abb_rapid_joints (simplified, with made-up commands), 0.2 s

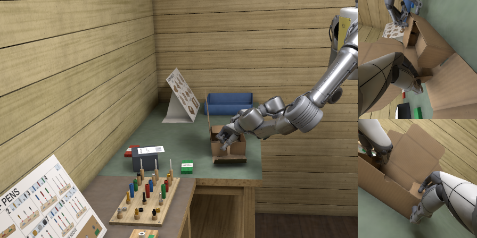R joints 0 27 -40 99 -39 -31 67, 572 -164 59, 50 10 -86, 84 17 51, 27, tips 15 21 122, 16 81 124, 7 47 80, -11 43 71. L joints 38 34 -77 89 -7 -32 20, 644 58 45, 61 16 -78, -29 96 -4, 0, tips 18 -42 122, 19 -59 124, 7 -47 79, -11 -44 71. Torso joints 914. Base. Camera 500 1900 720, 17 -95 -27, -99 -16 -5
T_ROB_R: MoveAbsJ [0.4,27.0,-39.5,98.6,-38.6,-30.6,67.2], v10, fine, tool0;
T_ROB_R: g_MoveTo 27.5;
T_ROB_R: Set_thumb [14.8,20.6,122.1];
T_ROB_R: Set_index [16.4,81.4,123.7];
T_ROB_R: Set_middle [6.8,47.3,80.3];
T_ROB_R: Set_ring [-10.6,43.2,71.4];
T_ROB_L: MoveAbsJ [38.0,34.4,-77.3,89.4,-7.3,-32.3,20.1], v10, fine, tool0;
T_ROB_L: g_MoveTo 0.0;
T_ROB_L: Set_thumb [18.3,-42.3,122.4];
T_ROB_L: Set_index [19.4,-58.6,123.9];
T_ROB_L: Set_middle [7.0,-46.8,78.7];
T_ROB_L: Set_ring [-10.7,-43.6,70.5];
Set_torso [914.1];
Set_base [0.0,0.0,0.0];

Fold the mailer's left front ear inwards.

T_ROB_R: MoveAbsJ [0.7,27.2,-39.9,98.0,-37.8,-30.9,67.0], v20, fine, tool0;
T_ROB_R: g_MoveTo 25.2;
T_ROB_R: Set_thumb [15.1,20.7,122.1];
T_ROB_R: Set_index [16.4,76.4,123.7];
T_ROB_R: Set_middle [6.9,47.3,80.4];
T_ROB_R: Set_ring [-10.6,43.2,71.8];
T_ROB_L: MoveAbsJ [37.9,34.4,-77.3,89.2,-7.4,-32.3,20.1], v20, fine, tool0;
T_ROB_L: Set_thumb [21.3,-64.3,111.4];
T_ROB_L: Set_index [24.4,-37.6,109.9];
T_ROB_L: Set_middle [6.9,-46.6,76.3];
T_ROB_L: Set_ring [-10.7,-43.6,68.0];
Set_base [0.0,0.1,0.0];
